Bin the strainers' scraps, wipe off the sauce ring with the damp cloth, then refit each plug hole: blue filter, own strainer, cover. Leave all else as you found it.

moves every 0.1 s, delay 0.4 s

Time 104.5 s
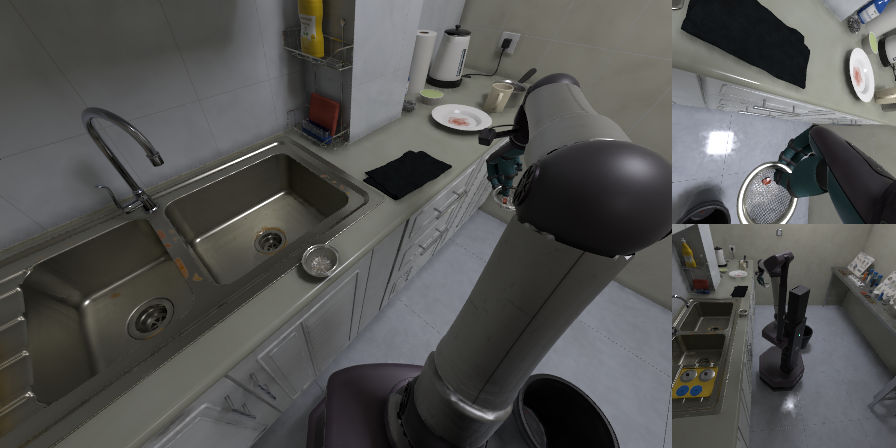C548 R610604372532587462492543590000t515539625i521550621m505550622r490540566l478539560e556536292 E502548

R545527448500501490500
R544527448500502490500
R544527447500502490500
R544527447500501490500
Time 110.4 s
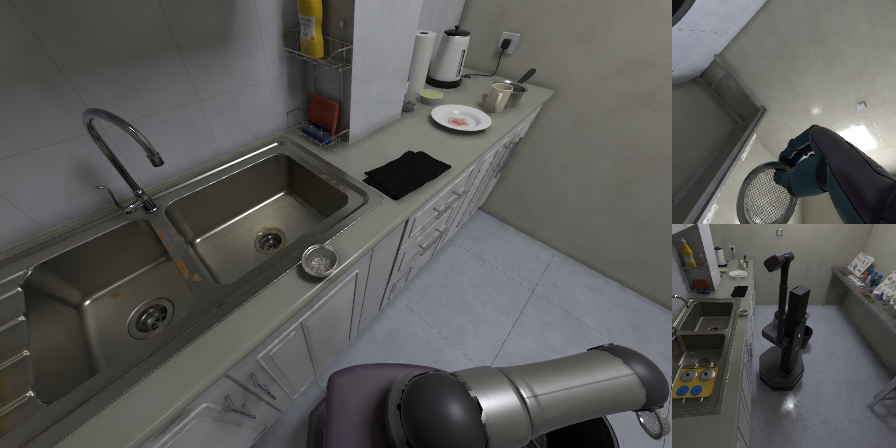C548 R699696272577471443560501580000t515539625i521550621m505550622r490540566l478539560e624624273 E502548

R496452499503494525500
R496447499502494525500
R495448499502494525500e463417483
R495454500501494525500e461429481
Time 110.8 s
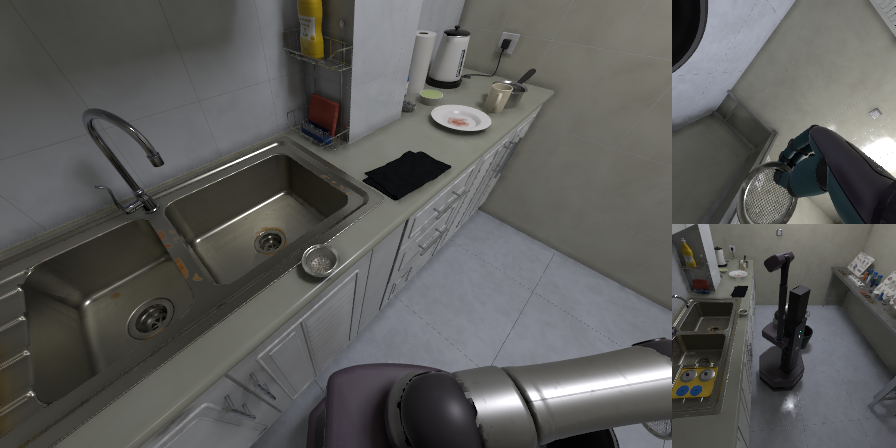C548 R698692273586496449551513585000t515539625i521550621m505550622r490540566l479539560e624604269 E502548

R495461502501494525500e463442478
R493466504501494525500
R491466508501495524500
R484462514501496522500
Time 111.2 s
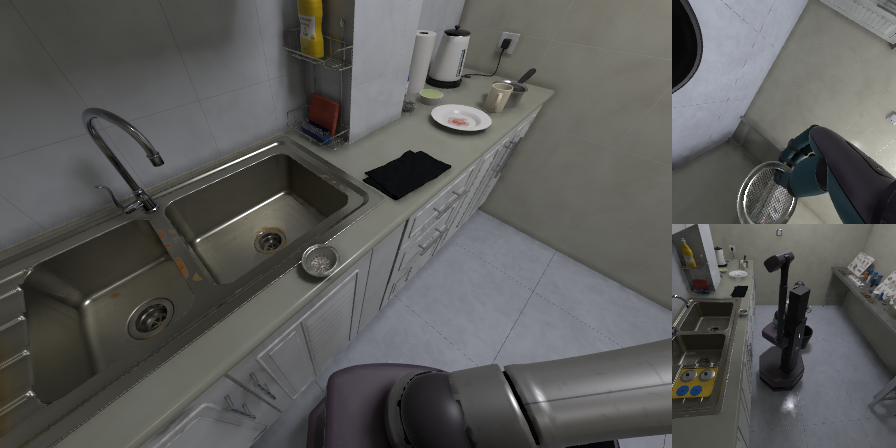C548 R697676273587521456539524589000t515539625i521550621m505550622r490540566l479539560e616575265 E502548

R479458520500497519500
R482468517
R489482510
R495494504500499503500
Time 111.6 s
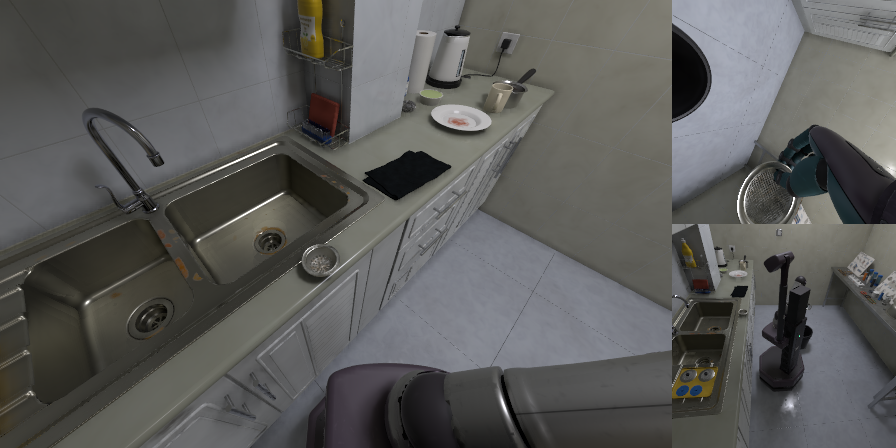C548 R694664276579548462524533591000t515539625i521550621m505550622r490540566l479539560e601554257 E502548

hold
hold
hold
hold
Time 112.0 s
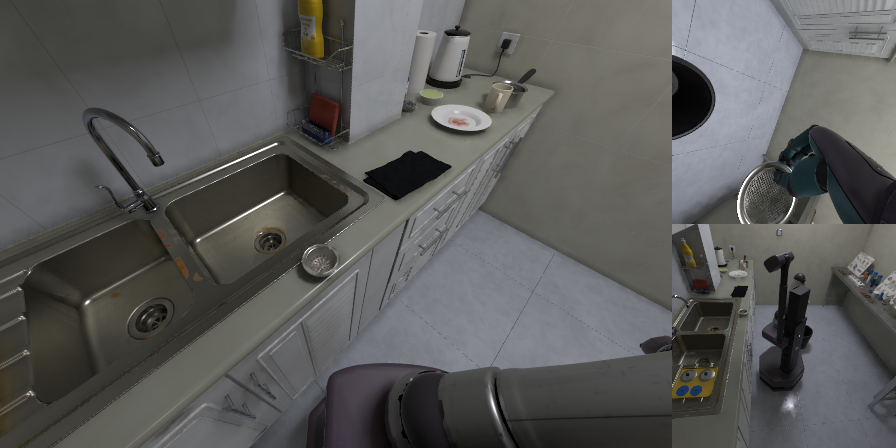C548 R689656280575555463519535592000t515539625i521550621m505550622r490540566l478539560e594548255 E502548

R487485514500500503500
R474471529500499506500
R462461542499499508500
R457462546499499509500
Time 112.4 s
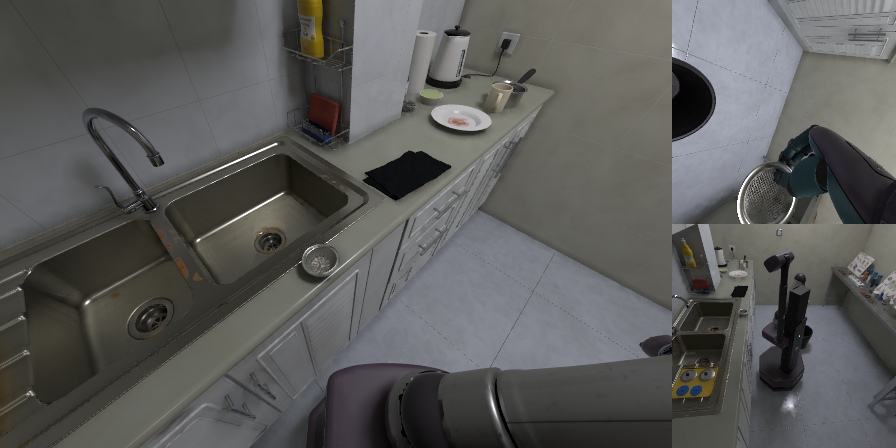C548 R689656280574556464518536592000t515539625i521550621m505550622r490540566l478539560e594548254 E502548

R456464548499499509500
R455467549499499508500
R455468550499499508500
R454470551499498508500
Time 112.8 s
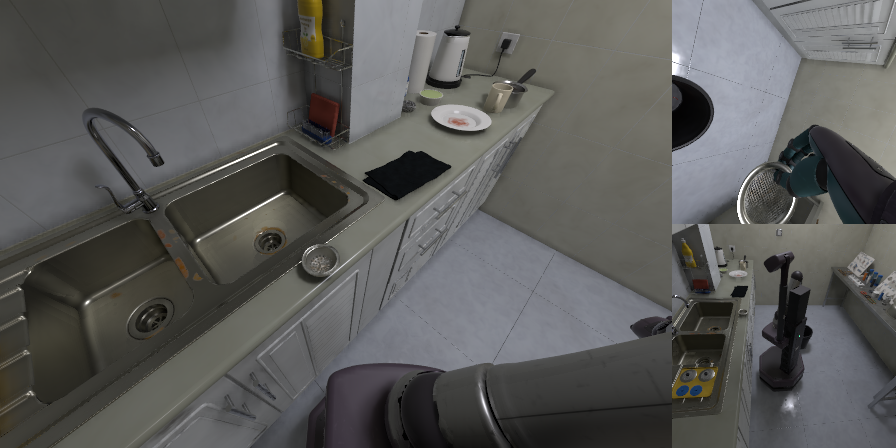C548 R681648289571561464515537592000t515539625i521550621m505550622r490540566l479539560e587542258 E502548

R454470551500498509500
R454471551500498510500
R455471551499499510500
R455471551499499510500
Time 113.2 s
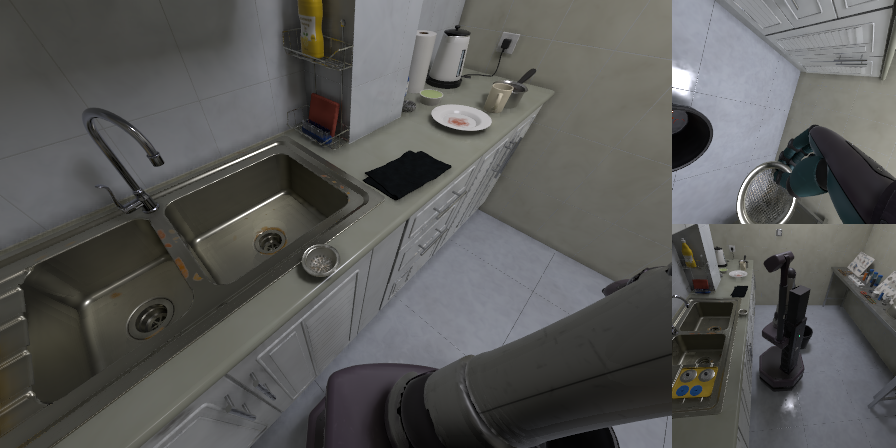C548 R664636308565567464509540591000t515539625i521550621m505550622r490540566l478539560e569534268 E502548

R454471551499499510500
R454472551499498510500
R454472551499498510500
R455472551499498510500
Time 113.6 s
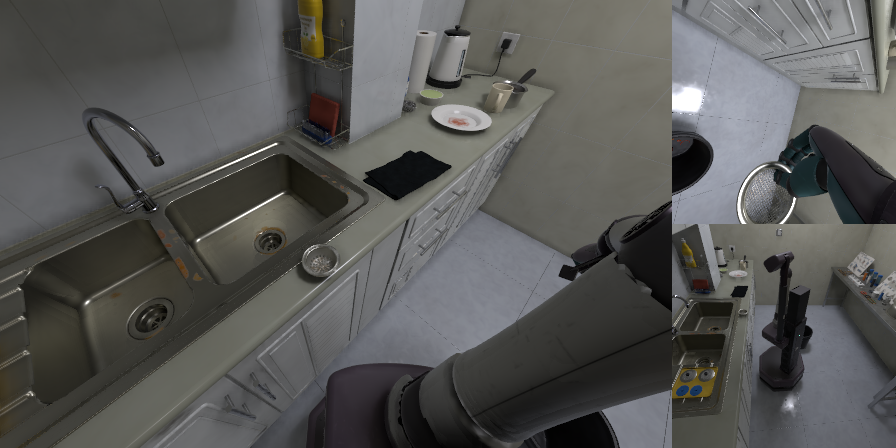C548 R650628323559573465504541591000t515539625i521550621m505550622r490540566l479539560e563532270 E502548

R455471551499499510500
R454472551499499510500
R454472551499499510500
R454472550499498510500
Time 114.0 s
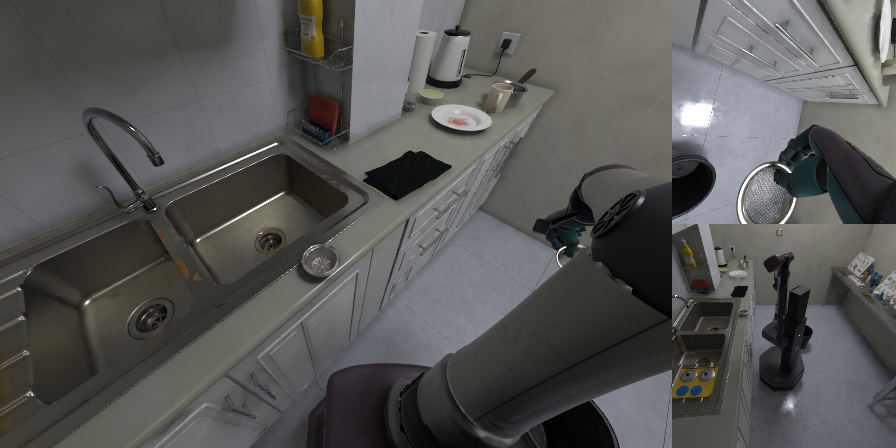C548 R635619340551579465497542591000t515539625i521550621m505550622r490540566l478539560e558531272 E502548

R453472549499498510500
R451473545500498509500
R445479533500499508500
R439484519500499507500
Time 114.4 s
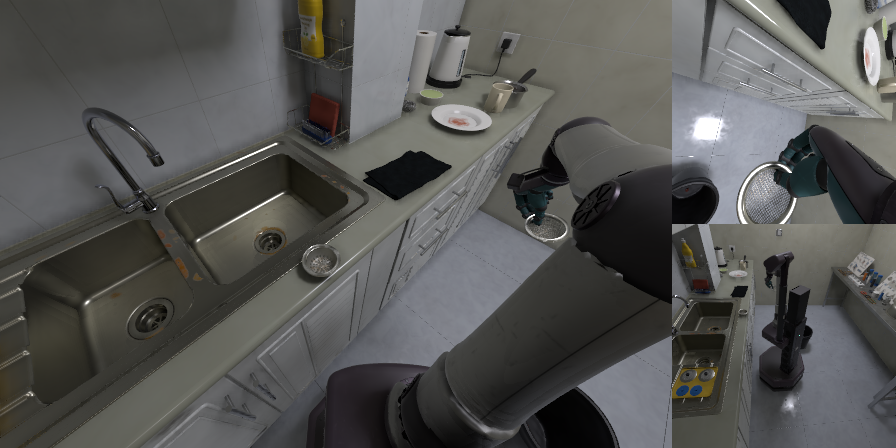C548 R619610357542583464491543590000t515539625i521550621m505550622r490540566l478539560e559532277 E502548

R435489508501500506500
R433491504501500505500
R433492501501500504500
R433493500501500504500
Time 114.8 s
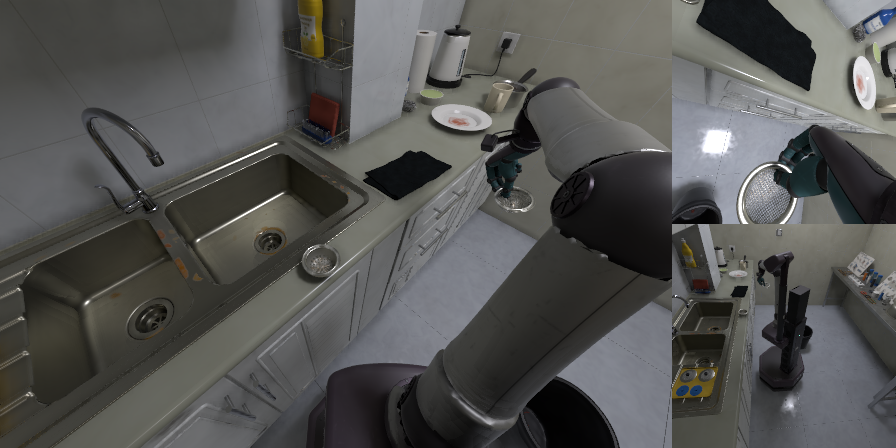C548 R602602370534587465485542589000t515539625i521550621m505550622r490540566l478539560e559534283 E502548

R432493498501499504500
R433494496501500505500
R433495494500500505500
R433496491500500505500
